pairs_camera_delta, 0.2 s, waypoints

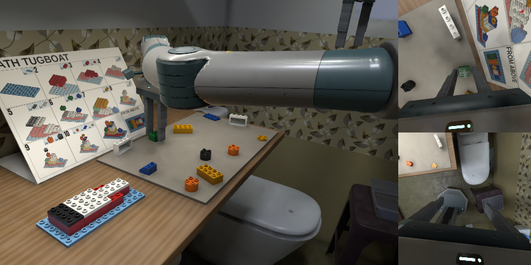R 467 -280 918, -5 93 37, 73 -22 65, 128. L -136 4 922, -5 93 38, -72 -29 62, 46. Camera 385, 5 -93 -38

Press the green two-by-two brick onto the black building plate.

R: position x=+0 y=+0 z=+0 | L: position x=+0 y=+0 z=+0 rotation rx=-0.2 ry=-0.4 rz=-0.2 grip=-46
